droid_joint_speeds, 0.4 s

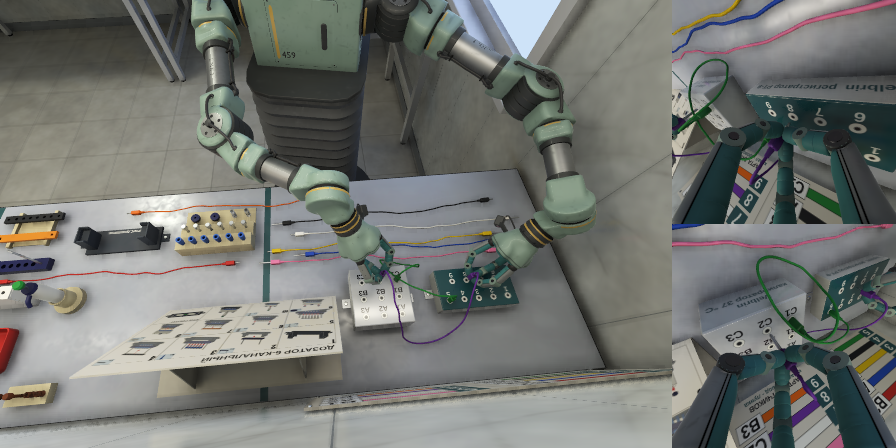R joints 75 -9 -74 60 82 -71 25, 609 236 128, 33 52 -79, 38 70 61, 3, tips 0 -7 141, 11 3 143, -10 3 143. L joints 66 65 -72 62 139 -75 -55, 574 467 79, 37 -50 -79, -35 71 -61, 3, tips 0 7 141, 11 -3 143, -11 -4 143. Torso joints 351. Base. Camera 824 165 777, -45 -6 -89, -11 99 0

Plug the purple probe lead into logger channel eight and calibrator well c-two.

[-0.03, -0.01, 0.00, -0.04, -0.03, 0.04, -0.04, 0.93, 0.000, 0.000, 0.000, 0.000, 0.000, 0.000, 0.001, 0.000, -0.002, -0.05, -0.01, 0.01, -0.01, -0.01, 0.04, -0.04, 0.92, 0.000, 0.003, 0.002, 0.000, 0.000, 0.000, 0.000, 0.000, 0.000, 0.000, 0.000, 0.000, 0.000]
